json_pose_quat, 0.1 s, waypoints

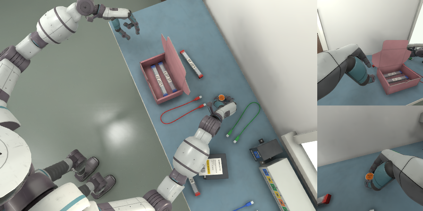R 914 -296 818, 47 52 -71, 74 -67 0, 16, tips 23 32 153, 23 83 155, 9 54 90. L 781 248 992, -1 -66 -75, -89 34 -29, 17, tips 22 -32 153, 23 -84 155, 9 -54 92. Base. Camera 395 -311 2123, 18 17 -97, 70 -71 1
{"right": {"position": [0.914, -0.296, 0.818], "rotation": [0.156, -0.845, -0.376, -0.348], "gripper": 0.016, "thumb": [0.023, 0.032, 0.153], "index": [0.023, 0.083, 0.155], "middle": [0.009, 0.054, 0.090]}, "left": {"position": [0.781, 0.248, 0.992], "rotation": [0.189, 0.489, -0.798, 0.297], "gripper": 0.017, "thumb": [0.022, -0.032, 0.153], "index": [0.023, -0.084, 0.155], "middle": [0.009, -0.054, 0.092]}, "base": [0.000, 0.000, 0.000]}

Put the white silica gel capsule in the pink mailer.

{"right": {"position": [0.912, -0.300, 0.889], "rotation": [0.156, -0.845, -0.376, -0.346], "gripper": 0.001, "thumb": [0.023, 0.040, 0.152], "index": [0.023, 0.076, 0.153], "middle": [0.009, 0.054, 0.084]}, "left": {"position": [0.783, 0.247, 0.992], "rotation": [0.189, 0.490, -0.798, 0.295], "index": [0.022, -0.084, 0.155]}, "base": [0.000, 0.000, 0.001]}
